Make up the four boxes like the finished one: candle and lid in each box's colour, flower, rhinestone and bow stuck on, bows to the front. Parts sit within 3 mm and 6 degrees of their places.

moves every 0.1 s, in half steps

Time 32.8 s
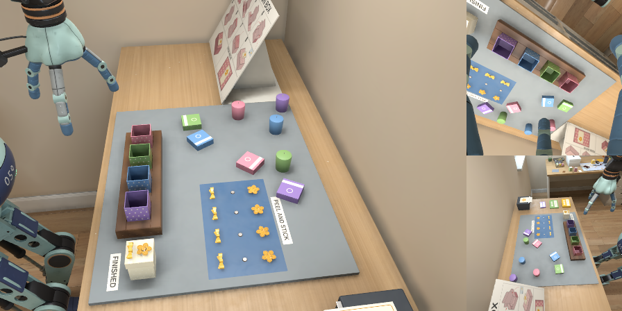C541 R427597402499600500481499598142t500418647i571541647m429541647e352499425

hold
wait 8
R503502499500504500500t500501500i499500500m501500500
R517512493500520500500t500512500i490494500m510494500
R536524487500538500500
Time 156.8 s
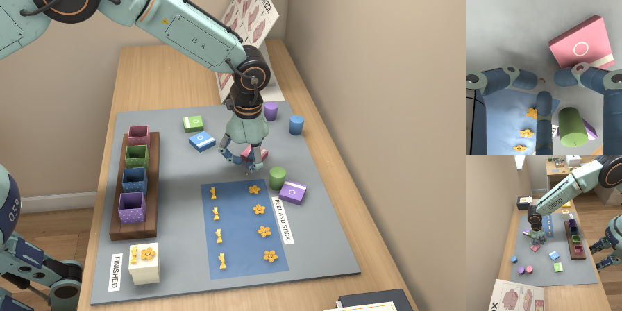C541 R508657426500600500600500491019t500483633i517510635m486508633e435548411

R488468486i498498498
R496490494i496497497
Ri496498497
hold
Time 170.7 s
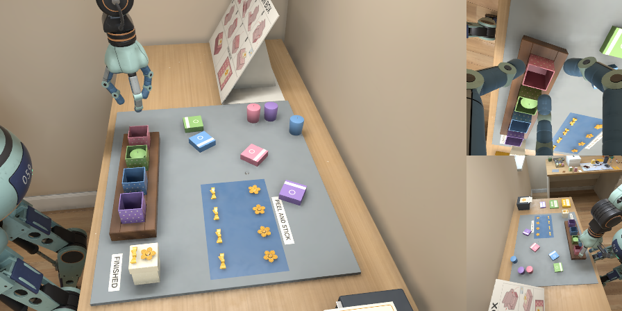C541 R440630454500600500600500492048t500468647i528516647m473516646e383505436

B501527500
B501522499
B501517499
B501512500
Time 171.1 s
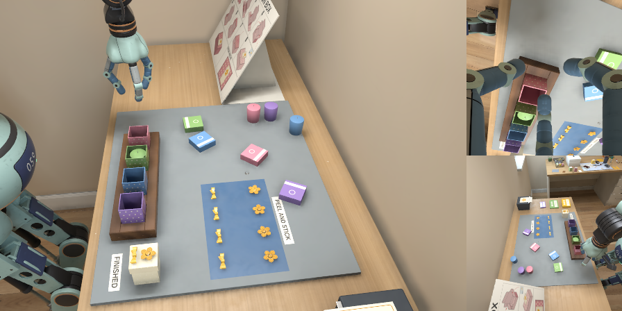C541 R439630464500600500600500491048t500468647i528516647m473516646e381505446

hold
hold
hold
hold
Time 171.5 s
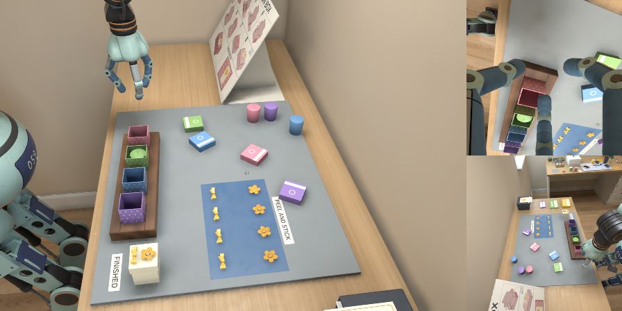C541 R439630465500600500600500492048t500468647i528516647m473516646e381505447

hold
R537504502501500498500t500498500i502501500m498501500
R578508498500500494500t500497500m497502500
R608512498501500492500t500497500
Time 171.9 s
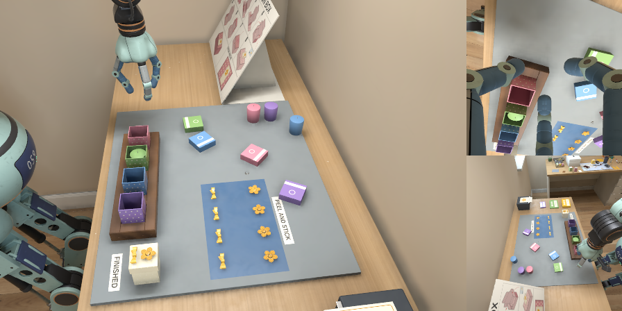C541 R447630465502600500600498492051t500466647i529517647m471517646e386507448

R621512498501500490500i501501500m498501500
R625512499501500490500
R627514498501500490500
R629514498501500490500
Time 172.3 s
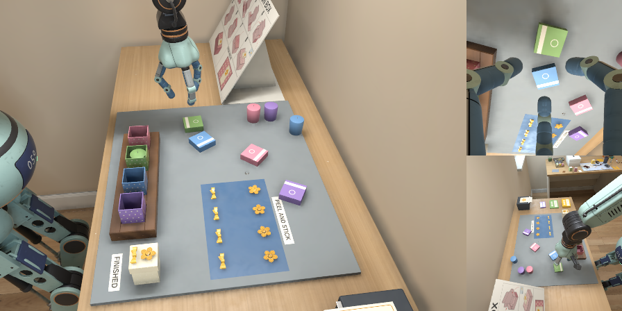C541 R474633465508600501599493491054t500465647i530518647m470518646e403517449

R629514498502500488500
R627512498502500488500
R627512498502500488500
R627514498502500488500
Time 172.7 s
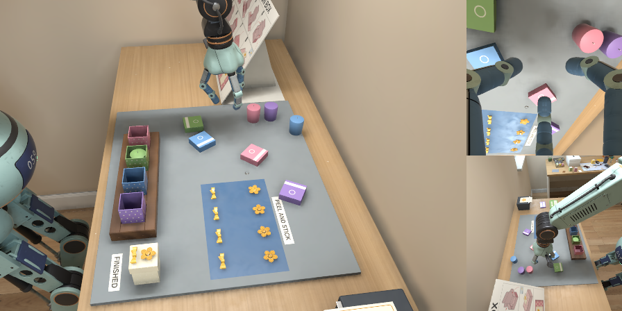C541 R502636464514599502599486491054t500465647i530518647m470518646e418531450

R626514499502500488500
R628514500500500487500
R626514499500500487500
R610520498501500490500
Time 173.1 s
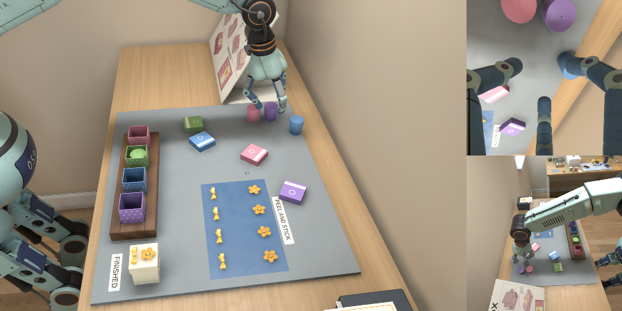C541 R529639464521598503597479491054t500465647i530518647m470518646e433554450

R585524498501500492500
R551522500
R521516501502500494500
R508508501
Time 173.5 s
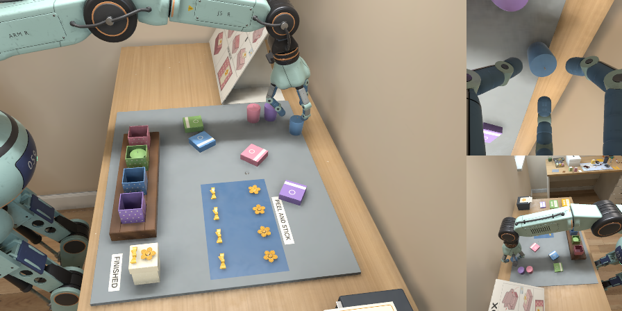C541 R541643463525597503597476491054t500465647i530518647m470518646e440575450

hold
hold
R499500502
hold
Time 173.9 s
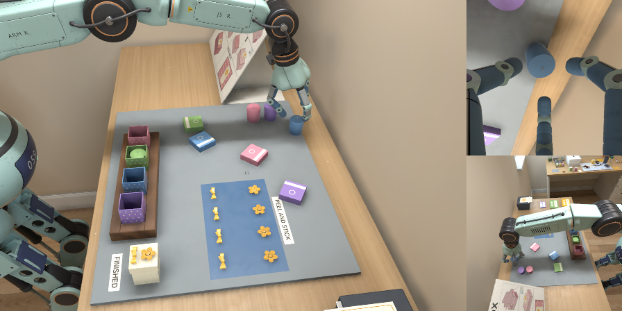C541 R541644463526597504596475491054t500465647i530518647m470518646e440574450

R500500500
hold
hold
R503510503
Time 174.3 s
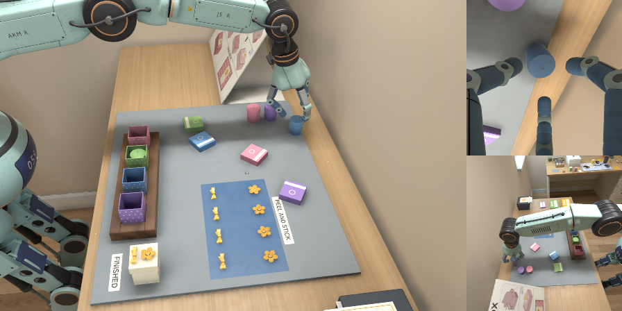C541 R541644463526597504596475491054t500465647i530518647m470518646e440574450

R505522504
R503534503
R502538501
R500532500
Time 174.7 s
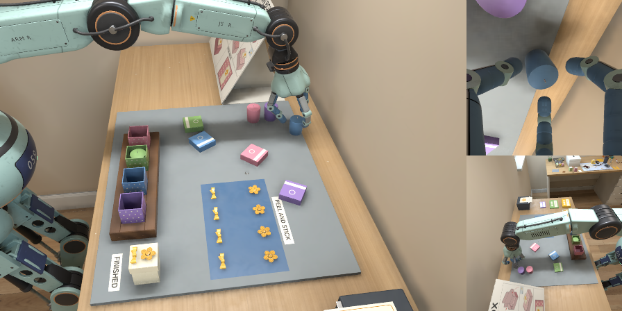C541 R542650464526597504596475491054t500465647i530518647m470518646e440580450

R500522500
R500510500
R500504500
hold
hold
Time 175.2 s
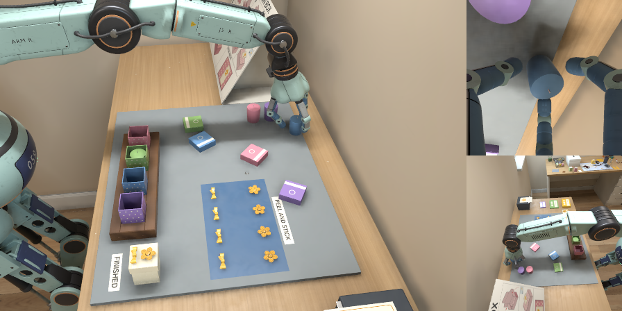C541 R542653464526597504596475491054t500465647i530518647m470518646e441581450

Rt500505500i495497500m504497500
hold
Rt500505500i495497500
Rt500505500i495497500m504498500
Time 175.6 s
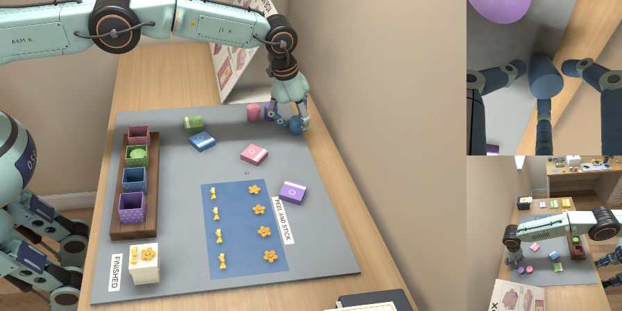C541 R542653464526597504596475491044t500470647i526515647m473515646e441581450

Rt500505500i495497500m504498500
Rt500505500i495497500m504498500
Rt500505500i495497500m504498500
Rt500505500i495497499m504498500
Rt500502499i497498498m502499499
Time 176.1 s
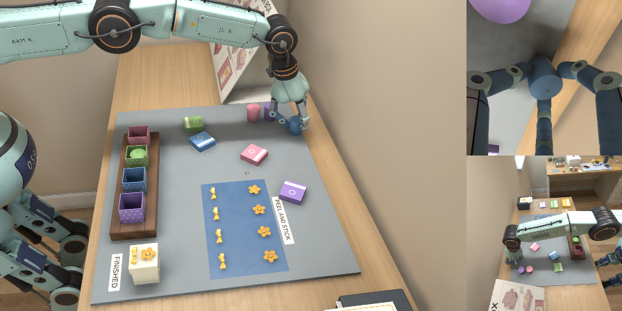C541 R542653464526597504596475491035t500475647i521512648m477514647e441581450

Rt500505498i493496497m506496498
Rt500505497i492495496m507496497
hold
hold
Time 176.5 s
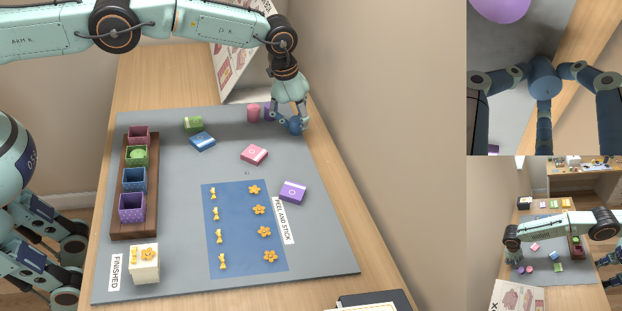C541 R542653464526597504596475491034t500475646i520512646m477513646e441581450

R497490497
R488480492
R469474479
R446476465
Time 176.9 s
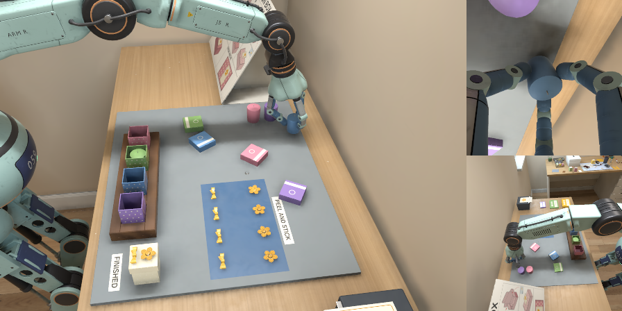C541 R539650462526597504596474491033t500475646i520512646m477513646e439570449

R430474456
R409476443499502502500
R390478432
R379476425
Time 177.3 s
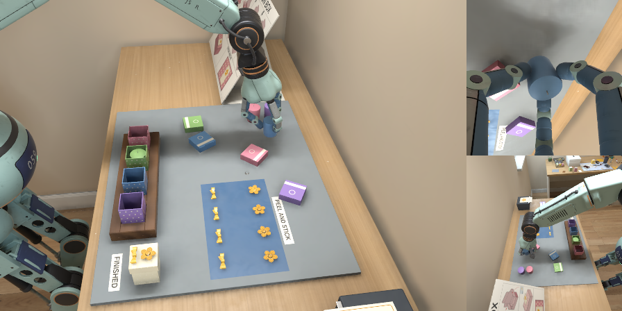C541 R520645450527596503596474490033t500475646i520512646m477513646e428543444

R378476424
R381478425
R381478425
R379478425
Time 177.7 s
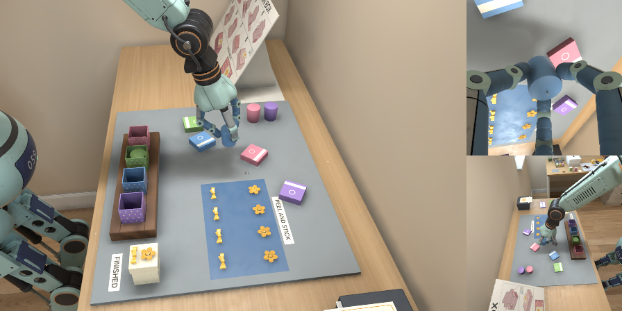C541 R494639434527596503596474490033t500475646i520512646m477513646e411523437

R381478425499502504500i494496498
R379478425
R379478425
R379478425
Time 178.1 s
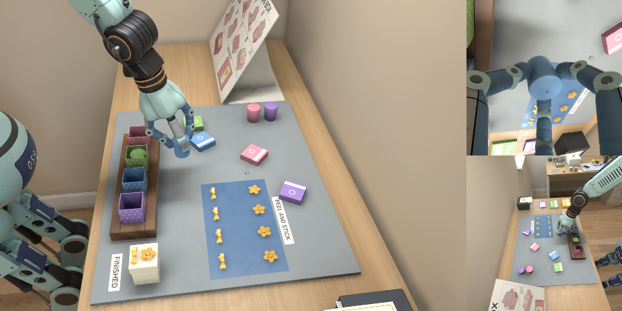C541 R471635420527596503596474490034t500475646i520512647m477513646e394511432

R387480427
R408492440
R434506457
R465512478
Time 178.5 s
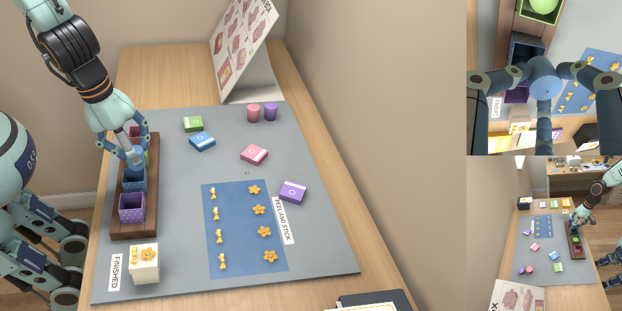C541 R448632406527596503596474490034t500475646i521512647m477513646e382505429

R486512491
hold
hold
hold
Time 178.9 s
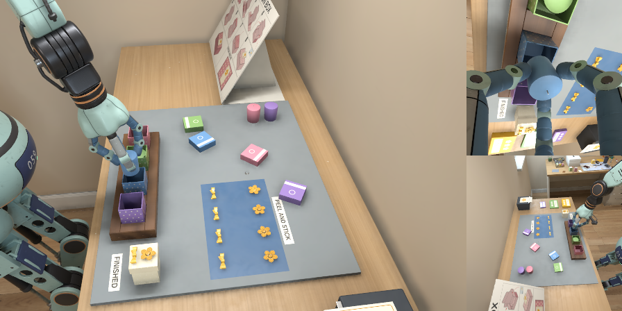C541 R446633404526597503596475489034t500475646i521512647m477513646e383505429

R502504501
R503506503497500501500
R503508505
R503508505
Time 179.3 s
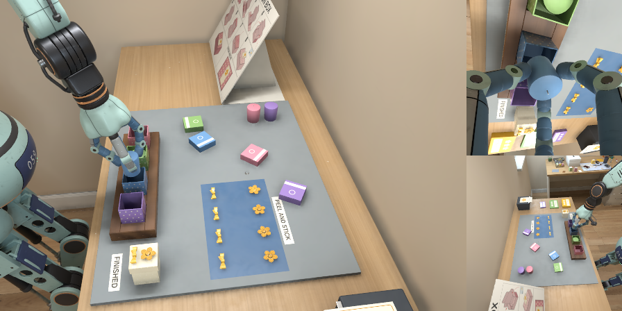C541 R447635405525597502596475490034t500475646i521512647m477513646e384506429

R501514503
R500522500
R500524500
R500522500
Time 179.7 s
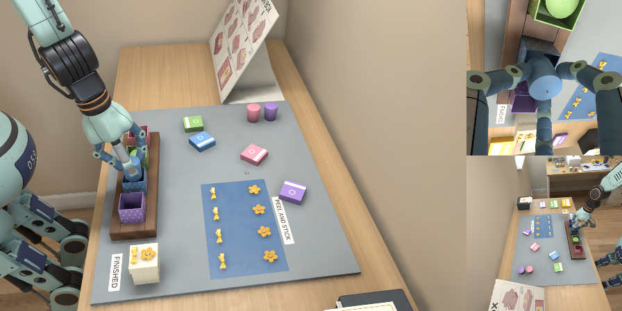C541 R447639405525597502596475490034t500475646i521512647m477513646e387507428

R499516502
R499510502
R500506500
hold
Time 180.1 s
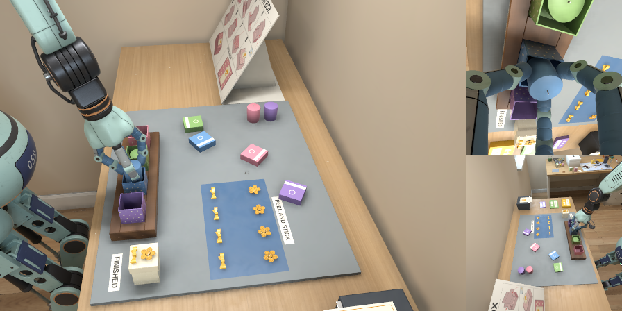C541 R447641405525597502596475490033t500476646i521512647m478513646e389508427

hold
Rt500503499i495497498m505497498
Rt500501500i498499500m502499500
Rt500499500i501501500m499501500
Rt500497500i503501500m497502500
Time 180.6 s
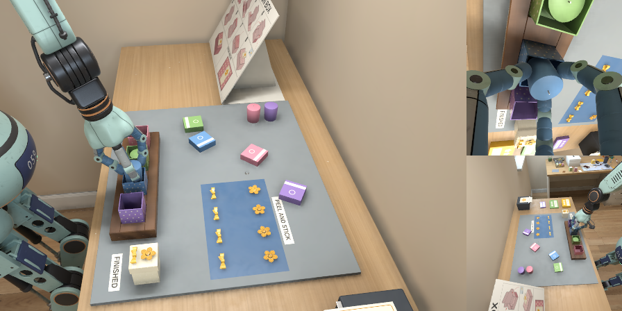C541 R447641405525597502596475490035t500476646i521513647m477514647e389508427

Rt500494500i504502499m496502499
Rt500491501i507504500m494503500
Rt500490501i505503500m497501500
Rt500496501
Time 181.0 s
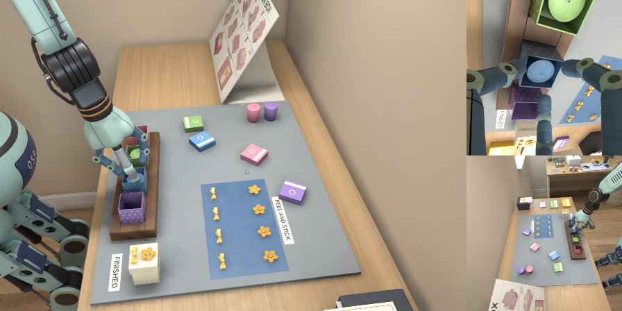C541 R447641405525597502596475490048t500468646i527516647m472516646e389508427

hold
Rt500502500
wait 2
R500490500
R500482500
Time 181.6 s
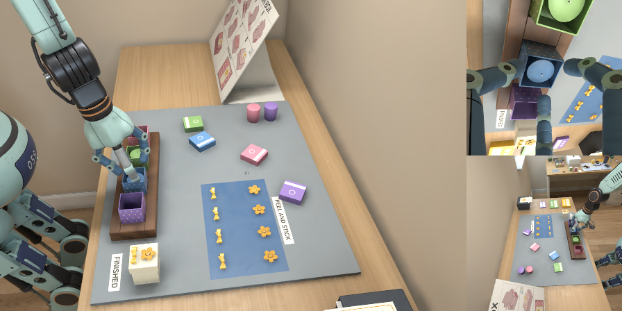C541 R447641405525597502596475490049t500468646i528516647m472516646e389508427

R498472499
R500468500
R500478500
hold
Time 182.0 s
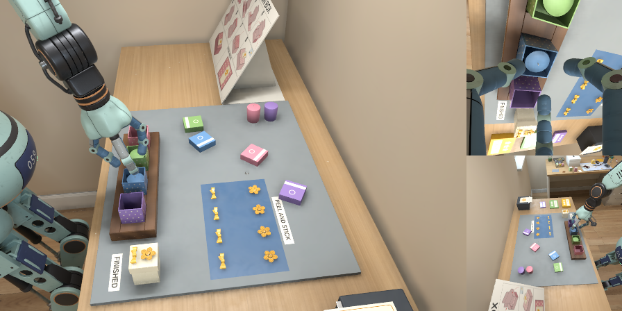C541 R447635405525597502596475490049t500468646i528516647m472516646e384506429

hold
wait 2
Rt500499500
Rt500493503i506503502m494504503
Rt500477505i520511504m480512505
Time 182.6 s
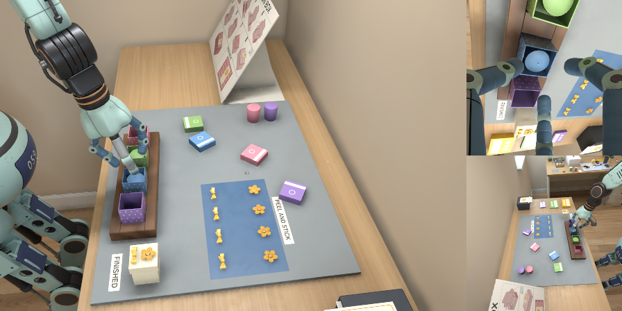C541 R447635405525597502596475490055t500464648i530518648m469518648e384506429

Rt500462503i534520502m466520502
Rt500462499i537521498m464521498
Rt500472495m474515495
Rt500485496
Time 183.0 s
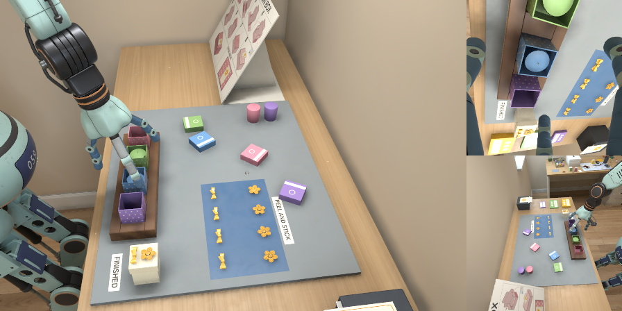C541 R447635405525597502596475490136t500425649i566538649m434538649e384506429

Ri505503498
hold
hold
R506482502500504500500t500506500i495497500m505497500
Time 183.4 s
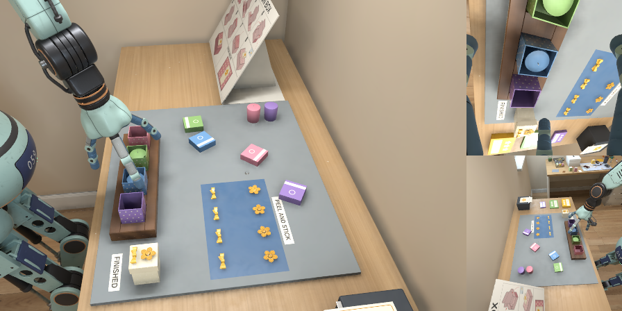C541 R447635405525597502596475489142t500418647i571541647m429541646e384506429

R515468505499508502500t500513500i490494500m511494500
R534470513501512504500m510494500
R553482517500520506500t500509499i492495499m509494499
R578502526501528509500t500506500i491495500m510494500
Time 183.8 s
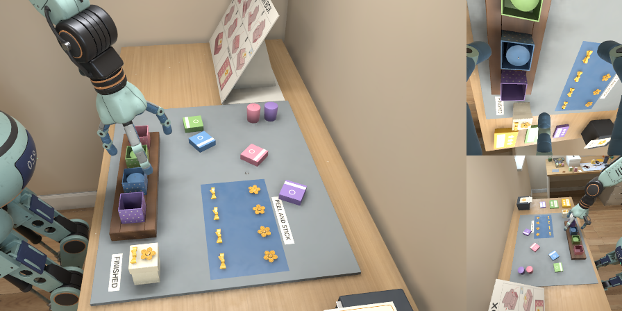C541 R456629408521598499595479478120t500432647i559534647m442533647e384506431

R595520531501534509500t500505500i491495500m510494500
R603536534503538509500t500505500i490495500m511494500
R603544534503540509500t500507500i491495500m510494500
R601548533503538509500t500508500i491495500m510494500
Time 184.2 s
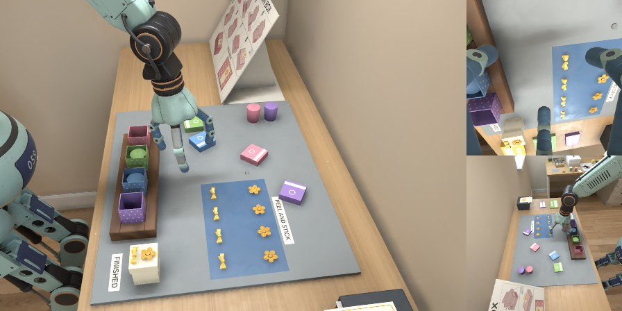C541 R477637415512599495587488452097t500439647i548528647m454526647e403516431

R603550534505538510500t500508500i490494500m511494498
R601550531506538508500t500508500i490494499m511494495
R599550531506540508500t500508500i490494494m510494491
R591552530506536506500t500509500i490494490m511493488
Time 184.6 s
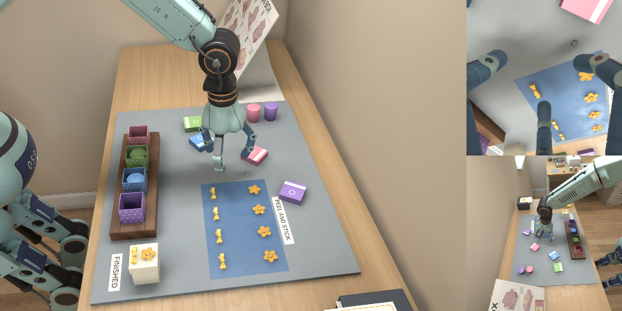C541 R499648422502600497570496429071t500449647i536521644m467519640e423536432

R582554527507532504500t500509499i489494487m510494491
R554544516506522502500t500512493i490494491m509495495
R523528506504510501500t500512489i491495495m509495498
R506510502t500512487i491495498m511494499
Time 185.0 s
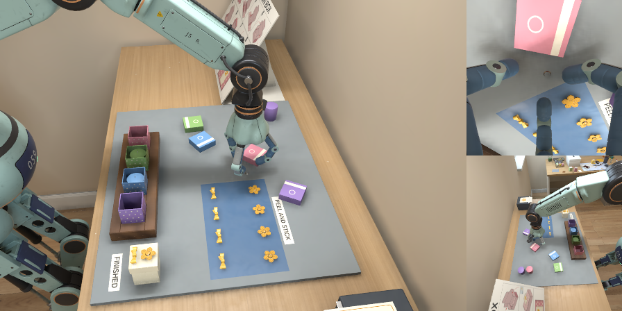C541 R508656425499600500560500420043t500464639i524514633m478512633e433552432

R500502500501500498500t500511491i489494499m505497499
Rt500509496i495497500m505497500
Rt500507499i496497500
Rt500505500i497498500
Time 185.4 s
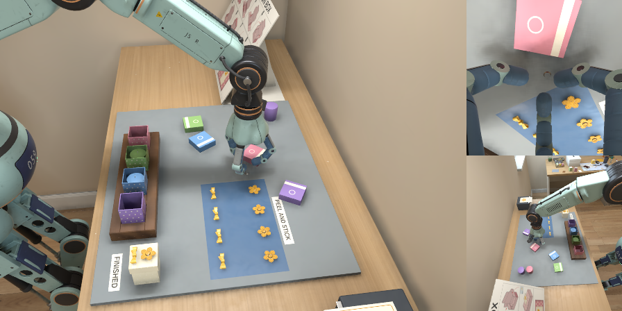C541 R508656425500600500560500420026t500474633i517510633m484509633e433552432

Rt500504500
Rt500507500
hold
Rt500505500
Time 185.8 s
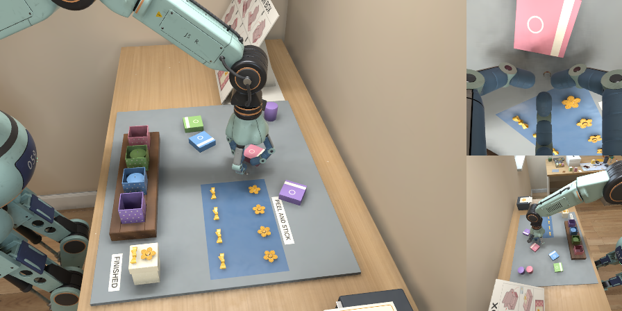C541 R508656425500600500560500420019t500481633i514508633m485508633e433552432

Rt500501499i497498498m504498498
Rt500499500i500500499m501500500
Rt500501500i501501500
hold
Ri501501501
Rm499500500
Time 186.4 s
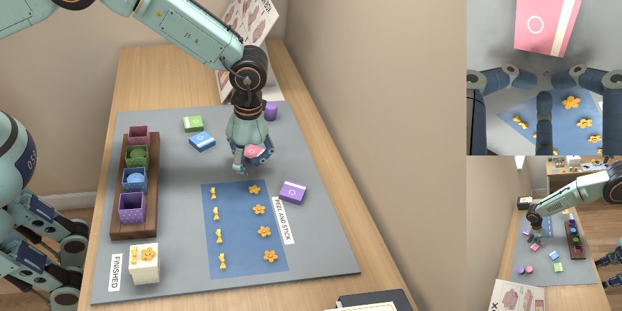C541 R508656425500600500560500420017t500483632i515509632m486508633e433552432

hold
R501502498500494500500
R503504497500480500500
R504510495500470500500
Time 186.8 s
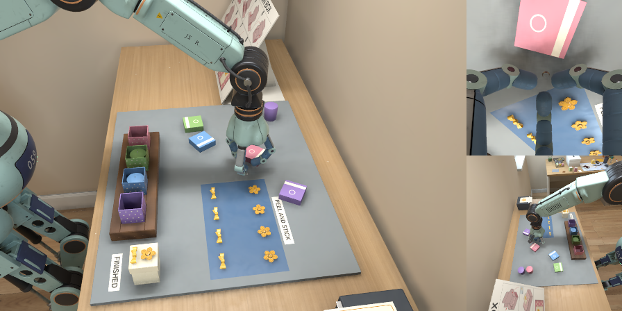C541 R509656424500600500566500424018t500483632i515509633m486508633e433552432

R504516495500468500500
R501522496500476500500
R501524498500488500500
R500520500
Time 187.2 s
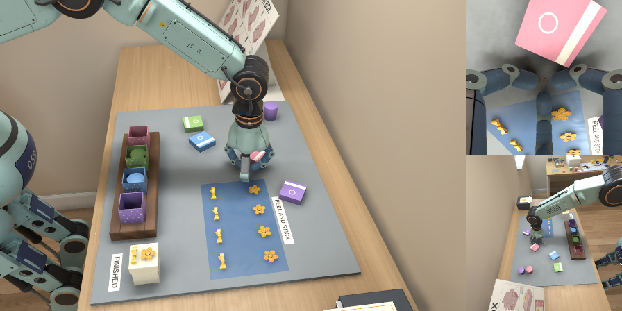C541 R509661423500600500578500437018t500483632i515509633m485508633e434555431

R500514500
R500510500
hold
hold
Rt500504500i496498500m504498500
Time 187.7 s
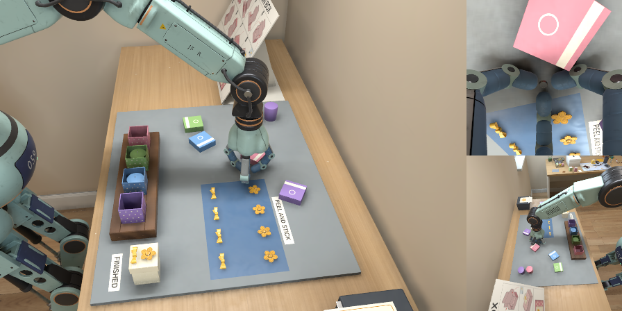C541 R509662423500600500578500437017t500483632i515509632m486508632e435556431

Rt500504501
Rt500504501
Rt500503501i496498501m504498501
Rt500503501i497498501
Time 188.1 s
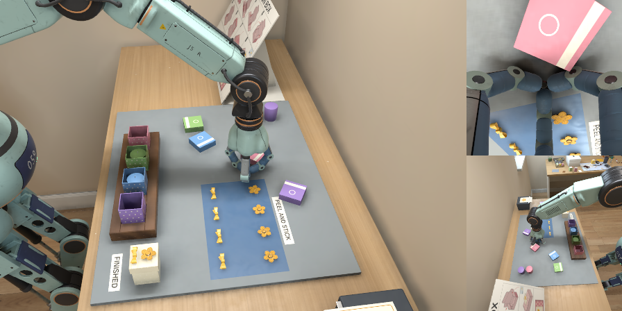C541 R509662424500600500578500437008t500488632i511507632m490506632e435556431

Rt500504501i497498501m504498501
Rt500504500i496497500m504498500
Rt500501499i497498498m503498498
Rt500506495i491494492m509494492
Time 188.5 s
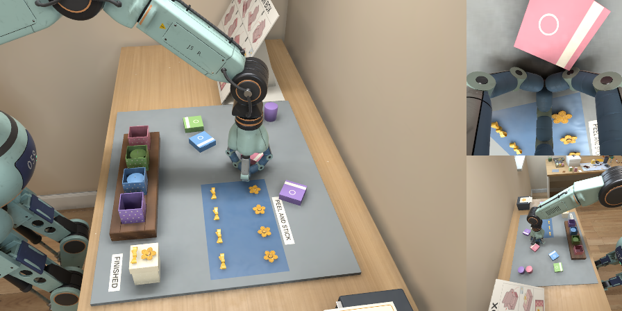C541 R509662423500600500578500437004t500490633i509505633m491505633e435556431

Rt500511491i485491486m515491486
R497506501t500513490i483490484m517491484
Ri483490485m517491485
hold
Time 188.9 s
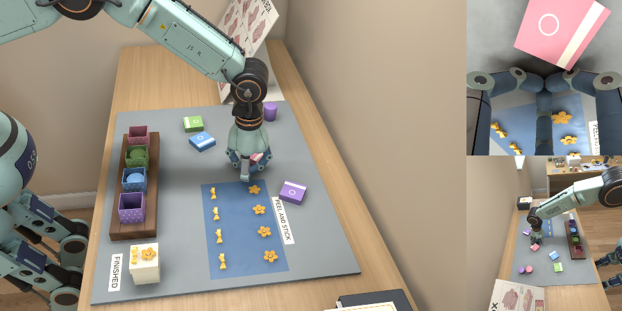C541 R509662424500600500578500437004t500490632i509505633m491505632e434556431

hold
hold
R500504500
hold
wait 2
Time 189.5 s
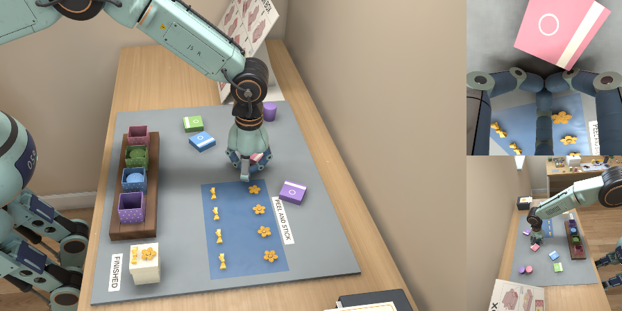C541 R509662424500600500578500437004t500490632i509505633m491505632e434556431

R500502500
hold
hold
R498500499
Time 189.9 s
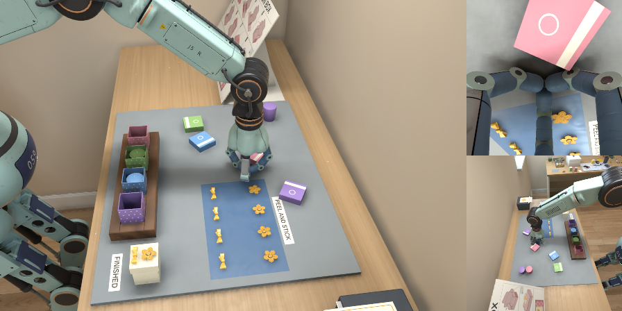C541 R509662424500600500578500437004t500490632i509505633m492505632e435556431

R498498499
R500496500
R500494500
hold
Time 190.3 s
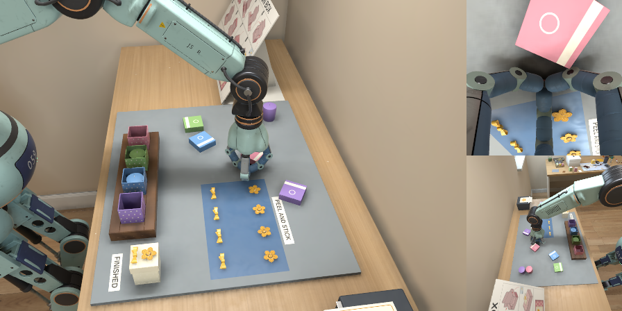C541 R509661423500600500578500437004t500490632i509505633m492505632e434555431

R500498500
hold
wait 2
R506492475
R512484449
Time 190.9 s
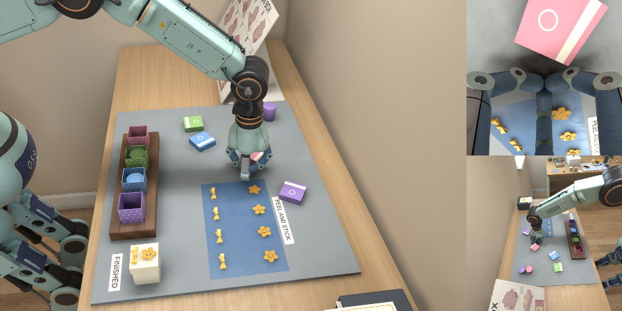C541 R510660422500600500578500437004t500490632i509505633m492505632e434556430

R516484438
R516492438
R510502457
R504510480
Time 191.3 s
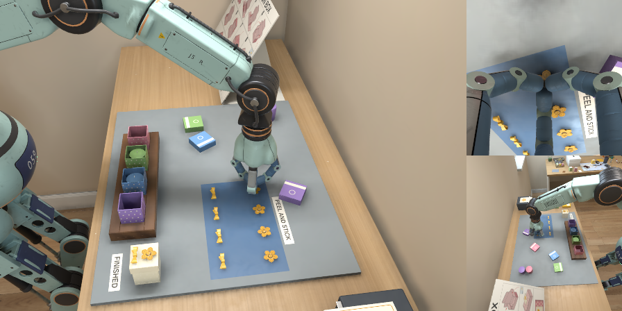C541 R512658410500600500578500437004t500490632i509505633m492505632e435560424

R502508494
hold
hold
R499502502
R499504502
